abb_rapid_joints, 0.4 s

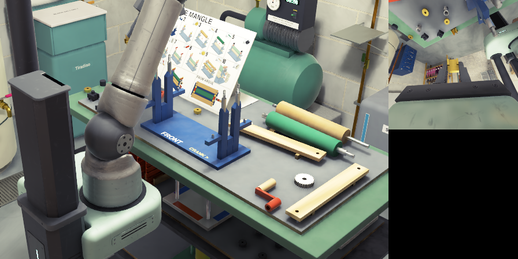R joints -3 33 45 82 10 89 68, 390 344 279, -55 21 -81, -39 -92 3, 26. Torso joints 527. Base. Camera -645 -963 904, 62 61 -50, 71 -70 2
MoveAbsJ [-2.8,33.0,44.8,81.9,10.1,88.9,67.6], vmax, fine, tool0;
g_MoveTo 25.7;
Set_torso [526.8];
Set_base [0.0,0.0,0.0];

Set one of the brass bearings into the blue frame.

MoveAbsJ [3.7,39.8,47.5,76.6,1.4,106.6,46.8], vmax, fine, tool0;
g_MoveTo 0.0;
Set_base [0.0,-0.1,0.0];
